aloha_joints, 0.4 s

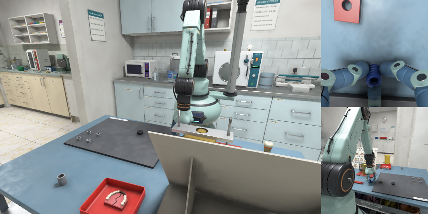R joints -5 33 120 -2 22 29, 410 33 871, 1 -1 -100, 93 -38 1, 18, tips 0 -17 147, 14 8 147, -15 9 147. Torso joints 308. Base. Camera 1071 222 1262, -86 -39 -32, -41 91 0
[-0.082, 0.568, 2.101, -0.040, 0.376, 0.505, 0.12, 0.000, -0.017, 0.147, 0.014, 0.008, 0.147, -0.015, 0.009, 0.147, 0.308, 0.000, 0.000, 0.000]

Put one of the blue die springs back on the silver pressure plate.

[-0.082, 0.568, 2.100, -0.040, 0.376, 0.505, 0.00, 0.000, -0.010, 0.144, 0.005, 0.003, 0.143, -0.006, 0.004, 0.142, 0.308, 0.000, 0.000, 0.000]
